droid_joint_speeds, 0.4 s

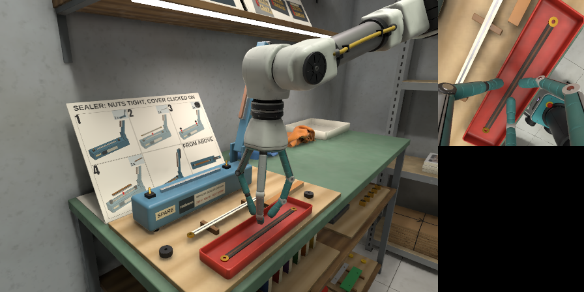R joints 89 58 -112 127 74 -72 -104, 453 -225 54, 0 0 -100, -100 6 0, 27, tips 0 -20 199, 17 10 199, -17 10 199. Torso joints 415. Camera 198 204 342, 63 -73 -28, -76 -65 0

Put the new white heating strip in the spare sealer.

[0.05, -0.24, 0.04, -0.49, 0.22, 0.05, -0.28, 0.85, 0.000, 0.000, 0.000, 0.000, 0.000, 0.000, 0.000, 0.000, 0.000, -0.002]
